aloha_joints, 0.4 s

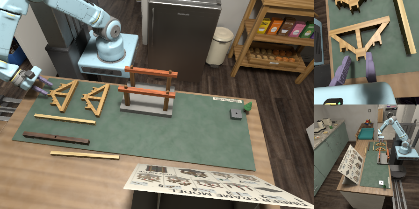R joints 120 38 -10 104 13 91 0, -113 -406 50, 70 0 -71, 0 -100 0, 39. Torso joints 478. Camera 396 -907 727, -3 60 -80, 99 11 4
[2.103, 0.664, -0.168, 1.815, 0.231, 1.584, 0.002, 0.54, 0.478]

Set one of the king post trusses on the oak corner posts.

[2.101, 0.692, -0.172, 1.828, 0.259, 1.546, -0.013, 0.54, 0.478]
